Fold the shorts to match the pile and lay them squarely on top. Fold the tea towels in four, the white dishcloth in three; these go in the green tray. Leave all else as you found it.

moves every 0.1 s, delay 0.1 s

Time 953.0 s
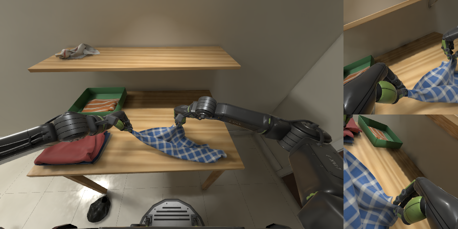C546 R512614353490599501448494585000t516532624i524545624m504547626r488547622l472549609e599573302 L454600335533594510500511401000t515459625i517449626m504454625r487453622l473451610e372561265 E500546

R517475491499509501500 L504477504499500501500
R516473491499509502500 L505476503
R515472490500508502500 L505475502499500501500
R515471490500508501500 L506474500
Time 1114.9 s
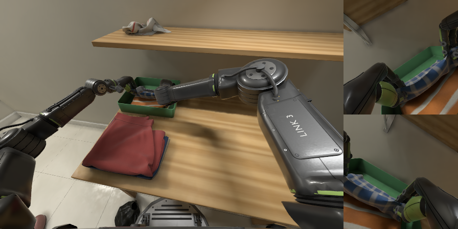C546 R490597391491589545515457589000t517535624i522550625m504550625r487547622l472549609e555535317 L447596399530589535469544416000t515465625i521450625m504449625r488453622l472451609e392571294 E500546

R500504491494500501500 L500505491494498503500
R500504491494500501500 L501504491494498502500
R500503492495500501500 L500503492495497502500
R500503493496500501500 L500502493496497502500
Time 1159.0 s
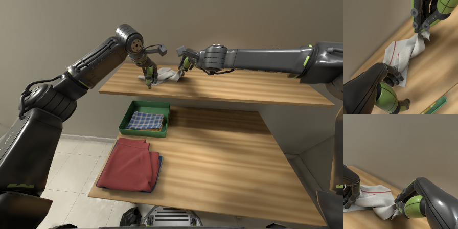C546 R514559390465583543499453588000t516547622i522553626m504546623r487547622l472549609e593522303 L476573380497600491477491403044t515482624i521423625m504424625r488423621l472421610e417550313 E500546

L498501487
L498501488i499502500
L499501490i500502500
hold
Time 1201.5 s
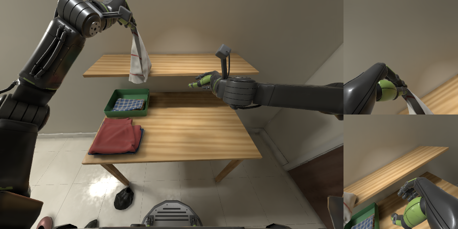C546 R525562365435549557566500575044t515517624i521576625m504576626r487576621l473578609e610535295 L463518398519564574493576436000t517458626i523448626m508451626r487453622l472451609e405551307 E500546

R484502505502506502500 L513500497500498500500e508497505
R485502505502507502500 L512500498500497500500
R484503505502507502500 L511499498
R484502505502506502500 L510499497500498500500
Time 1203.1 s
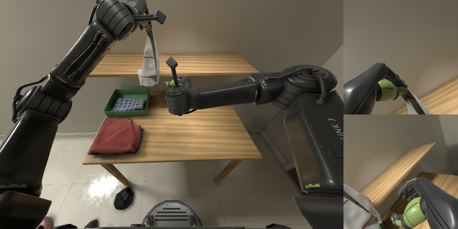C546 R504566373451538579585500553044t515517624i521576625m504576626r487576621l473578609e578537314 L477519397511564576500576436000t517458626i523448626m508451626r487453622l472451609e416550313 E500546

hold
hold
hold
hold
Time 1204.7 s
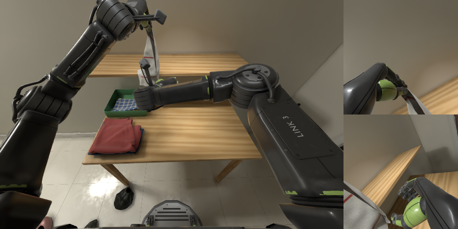C546 R492571381479537590597500523044t515517624i521576625m504576626r487576621l473578609e548539317 L477519397511564576500576436000t517458626i523448626m508451626r487453622l472451609e416550313 E500546

R490503506500508501500e474518499
R491502505500507501500
R493502504500506500500
R496501501500504500500
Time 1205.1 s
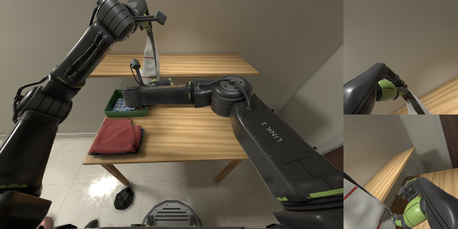C546 R488573384489538592599500512044t515517624i521576625m504576626r487576621l473578609e537545316 L477520397511564576500576435000t517458626i523448626m508451626r487453622l472451609e416550312 E500546

hold
hold
R502499499
hold
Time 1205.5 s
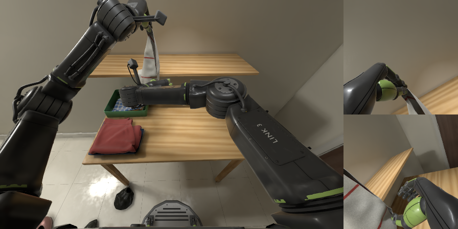C546 R488574385490538592599500510044t515517624i521576625m504576626r487576621l473578609e536545316 L477520397511564576500576435000t517458626i523448626m508451626r487453622l472451609e416550313 E500546

L501499499
R501500501
R502502502
R502503503
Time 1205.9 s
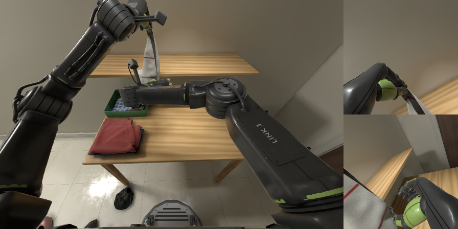C546 R488574385490538592599500510044t515517624i521576625m504576626r487576621l473578609e536546316 L477520397511564576500576436000t517458626i523448626m508451626r487453622l472451609e416550313 E500546

R502502504
R502501504
R502502504
R501502505
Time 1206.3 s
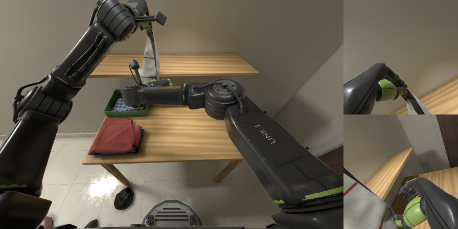C546 R488576388490538592599500510044t515517624i521576625m504576626r487576621l473578609e536547315 L477520397511564576500576435000t517458626i523448626m508451626r487453622l472451609e416550312 E500546

R501501505
R501500505
R501500505
R501500505
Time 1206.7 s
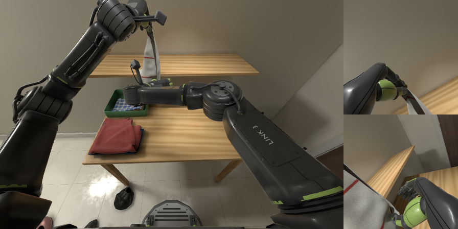C546 R488577391490538592599500510044t515517624i521576625m504576626r487576621l473578609e534547315 L477520397511564576500576435000t517458626i523448626m508451626r487453622l472451609e416550312 E500546

R501500505
R501499504
R501499502
R501499500
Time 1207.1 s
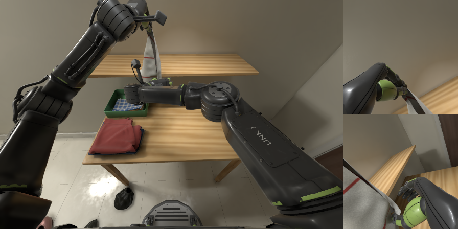C546 R488577393490538592599500510044t515517624i521576625m504576626r487576621l473578609e533548315 L477520397511564576500576435000t517458626i523448626m508451626r487453622l472451609e416550312 E500546

hold
R502498499
hold
hold
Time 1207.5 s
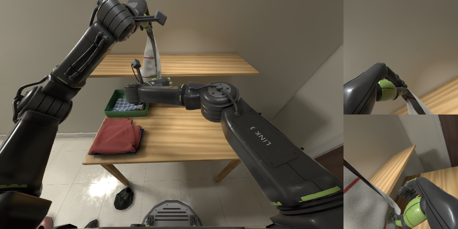C546 R488577393490538592599500510044t515517624i521576625m504576626r487576621l473578609e533548315 L477520397511564576500576435000t517458626i523448626m508451626r487453622l472451609e416550312 E500546

hold
R502498499
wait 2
R502499498
hold
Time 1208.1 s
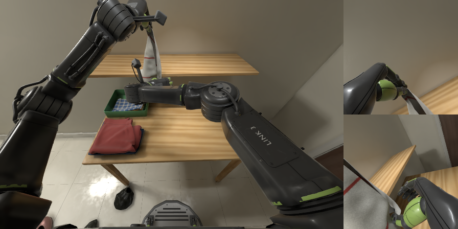C546 R488577393490538592599500510044t515517624i521576625m504576626r487576621l473578609e533548315 L477520397511564576500576435000t517458626i523448626m508451626r487453622l472451609e416550312 E500546

hold
hold
R500499500
R499499502
R499499502
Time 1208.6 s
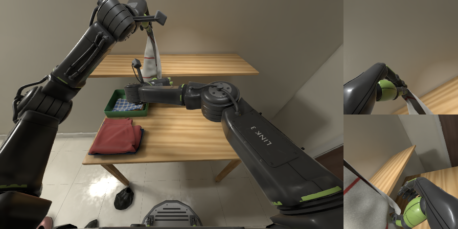C546 R488577394490538592599500510044t515517624i521576625m504576626r487576621l473578609e533548315 L477520397511564576500576435000t517458626i523448626m508451626r487453622l472451609e416550312 E500546

R499499502
R500499503
R501499504
R501499504
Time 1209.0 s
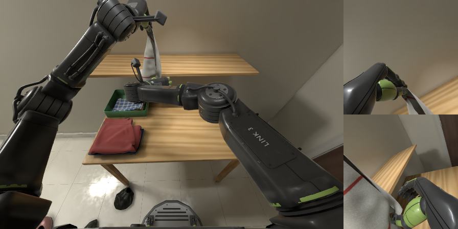C546 R487577396490538592599500510044t515517624i521576625m504576626r487576621l473578609e531549314 L477520397511564576500576435000t517458626i523448626m508451626r487453622l472451609e416550312 E500546

R502499503
R502499503
R502499503
hold
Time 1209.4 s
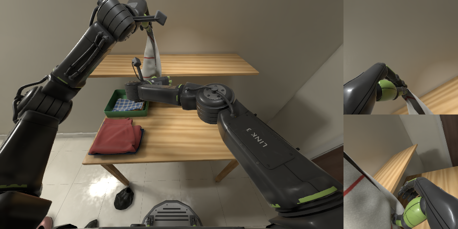C546 R487577398490538592599500510044t515517624i521576625m504576626r487576621l473578609e530549314 L477520397511564576500576435000t517458626i523448626m508451626r487453622l472451609e416550312 E500546

hold
hold
hold
R500499498
R499499498
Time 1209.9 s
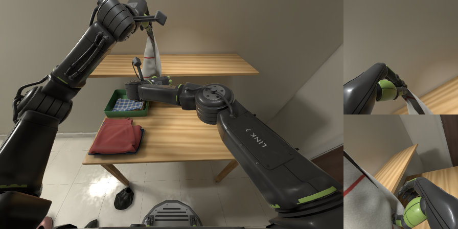C546 R487577398491538592599500510044t515517624i521576625m504576626r487576621l473578609e530549314 L477520397511564576500576435000t517458626i523448626m508451626r487453622l472451609e416550312 E500546

R497499497
R496499496
R496499496
R497498497
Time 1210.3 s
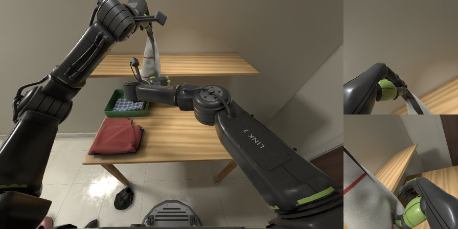C546 R485578397490538592599500510044t515517624i521576625m504576626r487576621l473578609e528549313 L477520397511564576500576435000t517458626i523448626m508451626r487453622l472451609e416550312 E500546

R498498497
R498499497
hold
hold
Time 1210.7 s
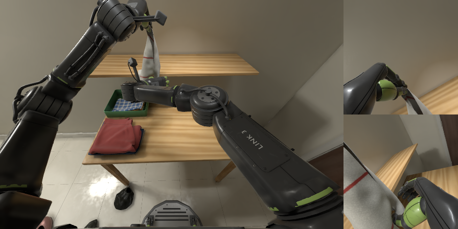C546 R484578397490538592599500510044t515517624i521576625m504576626r487576621l473578609e526550312 L477520397511564576500576435000t517458626i523448626m508451626r487453622l472451609e416550312 E500546

hold
hold
R500499501
R498500503
R497501504
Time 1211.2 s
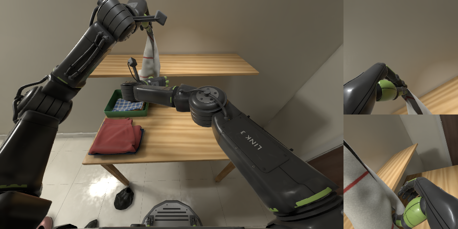C546 R483578398491538592599500510044t515517624i521576625m504576626r487576621l473578609e524550312 L477520397511564576500576435000t517458626i523448626m508451626r487453622l472451609e416550313 E500546

R498501505
R501500506
R502499506
R502498506
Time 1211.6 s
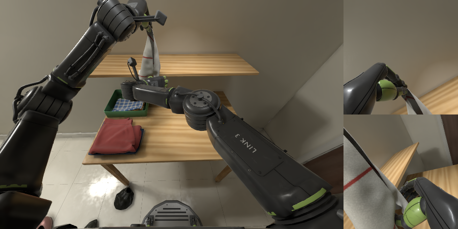C546 R482579401491538592599500510044t515517624i521576625m504576626r487576621l473578609e521552310 L477520397511564576500576435000t517458626i523448626m508451626r487453622l472451609e416550312 E500546

R503499504e495514497 Le501501501
R503500501
hold
hold
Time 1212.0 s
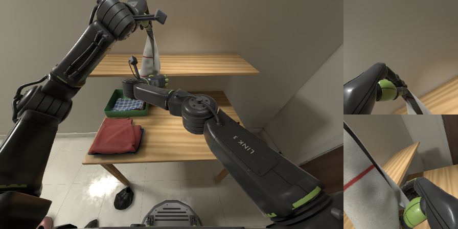C546 R483578403491538592599500510044t515517624i521576625m504576626r487576621l473578609e520554310 L477519397511564576500576435000t517458626i523448626m508451626r487453622l472451609e417550313 E500546

R501498498
hold
hold
hold
hold
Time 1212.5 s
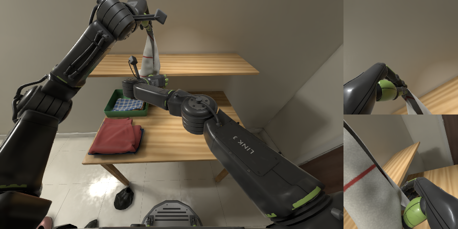C546 R483578403491538592599500510044t515517624i521576625m504576626r487576621l473578609e520554309 L477519397511564576500576435000t517458626i523448626m508451626r487453622l472451609e416550313 E500546

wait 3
R502498497t500505500i500495500m500495500r500495500l500494500
R501497496
R500496496t500505500i500495500m500495500l500494500
R500497496t500504500i500495500m500494500r500496500l500495500
R501497496t500504500i500495500m500494500r500496500l500495500
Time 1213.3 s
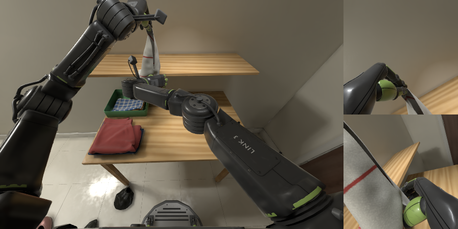C546 R482577403491538592599500510033t515522624i521571625m504571626r487571621l472572609e520554310 L477519397511564576500576435000t517458626i523448626m508451626r487453622l472451609e416550313 E500546

R502497496t500504500i500495500m500494500r500496500l500495500
Rt500504500i500495500m500494500r500496500l500495500
Rt500504500i500495500m500494500r500496500l500495500
Rt500504500i500495500m500494500r500496500l500495500
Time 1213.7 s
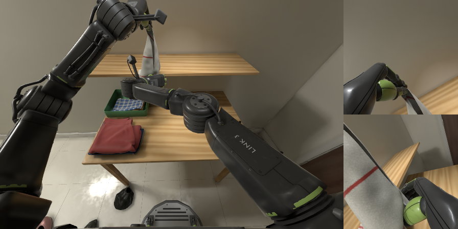C546 R482577402490538592599500510023t515526624i521566625m504564626r487567621l472566609e521554310 L477519397511564576500576435000t517458626i523448626m508451626r487453622l472451609e416550313 E500546

Rt500505500i500495500m500494500r500496500l500495500
Rt500505500i500494500m500494500r500496500l500495500
Rt500505500i500494500m500494500r500496500l500495500
Rt500505500i500494500m500494500r500496500l500495500
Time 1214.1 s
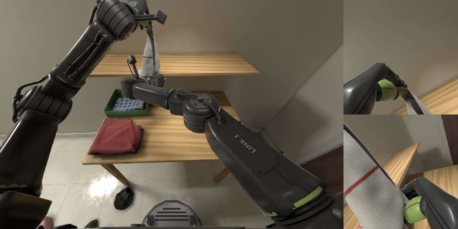C546 R482577402491538592599500510009t515532624i521558626m504555626r487561621l472559609e521554310 L477519397511564576500576435000t517458626i523448626m508451626r487453622l472451609e417550313 E500546

Rt500505500i500494500m500494500r500496500l500495500
Rt500505500i500494500m500494500r500496500l500495500
Rt500505500i500494499m500496499r500495500l500495500
Rt500506500i500494498r500495500l501495500
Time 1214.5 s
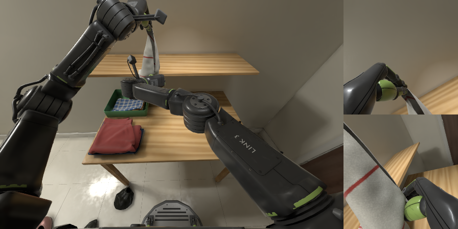C546 R482577402491538592599500510000t515536625i521552626m504549626r487556621l472553609e521554310 L477519397511564576500576435000t517458626i523448626m508451626r487453622l472451609e416550313 E500546

Rt500508499r500495500
Rt501511497i499494498m501495498r500493500
Rt502522491i498489495m501492496
Rt504531485i497483492m501489494
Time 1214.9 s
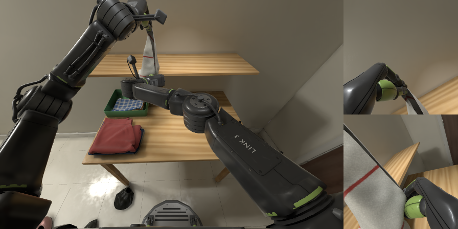C546 R482577402491538592599500510000t515537626i522551626m504549627r487549622l473549609e521554310 L477519397511564576500576435000t517458626i523448626m508451626r487453622l472451609e417550313 E500546

Rt504532485i498483492
hold
hold
hold
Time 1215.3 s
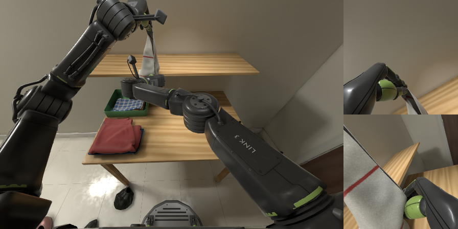C546 R482577402491538592599500510000t514541624i520551626m502546625r487547621l473549609e521554310 L477519397511564576500576435000t517458626i523448626m508451626r487453622l472451609e416550313 E500546

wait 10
R505497497499500500500
R508495496498499500500
R510495497497499500500
R511495497497500500500
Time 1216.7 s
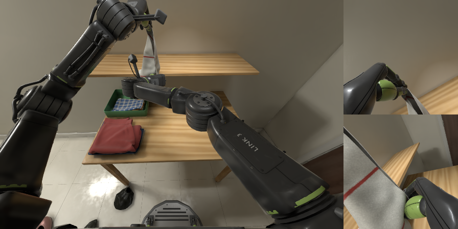C546 R484576401490540591599500511000t514541624i520551626m502546625r487547621l473549609e526552312 L477519397511564576500576436000t517458626i523448626m508451626r487453622l472451609e417550313 E500546

R511494496497500499500
R511493496496499499500
R511494496496499500500
R512493496496499500500
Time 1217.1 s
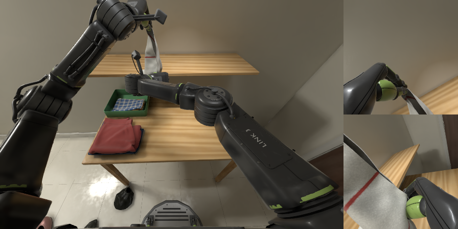C546 R488574400489545589599500512000t514541624i520551626m502546625r487547621l473549609e532549314 L477519397511564576500576436000t517458626i523448626m508451626r487453622l472451609e416550313 E500546

R513493497496500499500
R513494497496500499500
R512494496496499500500
R512493496496499500500
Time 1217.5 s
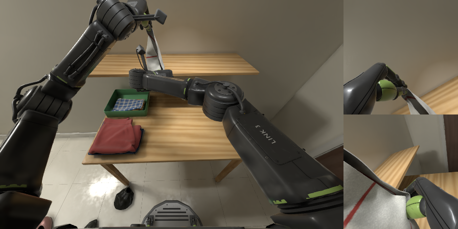C546 R493572399489551586599500513000t514541624i520551626m502547625r487547621l473549609e538547316 L477519397511564576500576435000t517458626i523448626m508451626r487453622l472451609e416550312 E500546

R511494496496499499500e508491502
R510495497497500499500e507489500
R510495497497500500500e506492501
R508495497497499500500e507497501
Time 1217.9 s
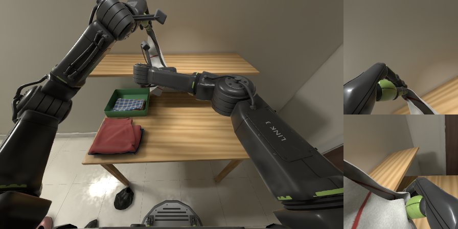C546 R497570398489555583599500513000t514541624i520551626m502547625r487547621l473549609e542543317 L477519397511564576500576436000t517458626i523448626m508451626r487453622l472451609e416550312 E500546

hold
R503498499
hold
hold
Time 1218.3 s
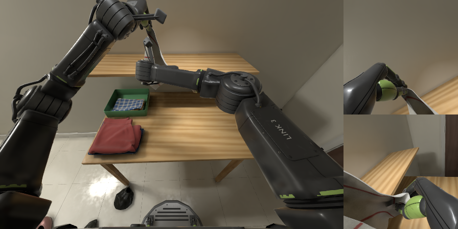C546 R499569398488557581599500514000t514541624i520551626m502547625r487547621l473549609e544542317 L477519397511564576500576435000t517458626i523448626m508451626r487453622l472451609e416550312 E500546

R501499498
hold
hold
hold
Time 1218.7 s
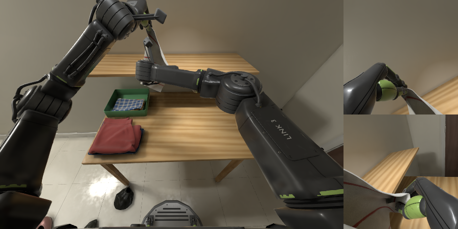C546 R499569398488557581599500514000t514541624i520551626m502547625r487547621l473549609e544542317 L477519397511564576500576435000t517458626i523448626m508451626r487453622l472451609e416550312 E500546

hold
hold
hold
hold
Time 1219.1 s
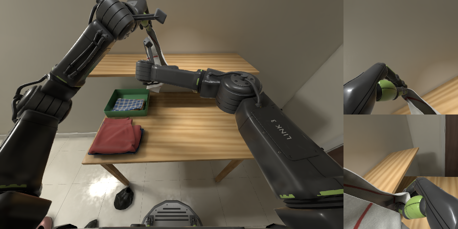C546 R499569398488557581599500514000t514541624i520551626m502547625r487547621l473549609e544542317 L477519397511564576500576435000t517458626i523448626m508451626r487453622l472451609e416550312 E500546

hold
hold
hold
hold
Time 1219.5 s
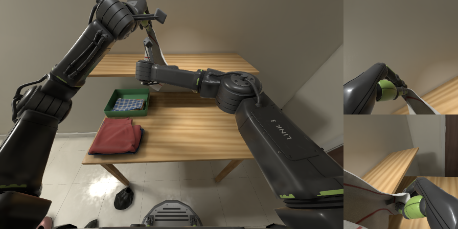C546 R499569398488557581599500514000t514541624i520551626m502547625r487547621l473549609e544542317 L477519397511564576500576435000t517458626i523448626m508451626r487453622l472451609e416550312 E500546

hold
hold
hold
hold
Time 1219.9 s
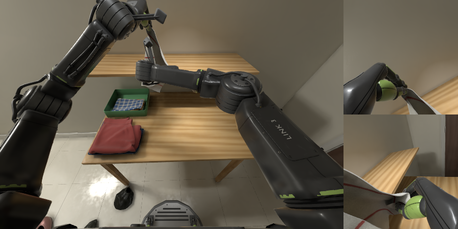C546 R499569398488557581599500514000t514541624i520551626m502547625r487547621l473549609e544542317 L477519397511564576500576435000t517458626i523448626m508451626r487453622l472451609e416550312 E500546

hold
hold
hold
hold
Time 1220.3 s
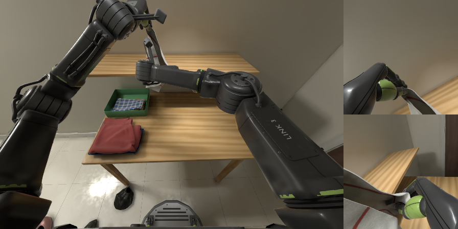C546 R499569398488557581599500514000t514541624i520551626m502547625r487547621l473549609e544542317 L477519397511564576500576435000t517458626i523448626m508451626r487453622l472451609e416550312 E500546

hold
hold
hold
hold
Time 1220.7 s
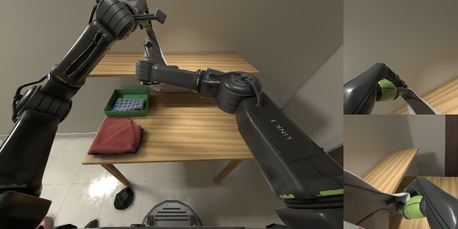C546 R499569398488557581599500514000t514541624i520551626m502547625r487547621l473549609e544542317 L477519397511564576500576435000t517458626i523448626m508451626r487453622l472451609e416550312 E500546

hold
hold
hold
hold
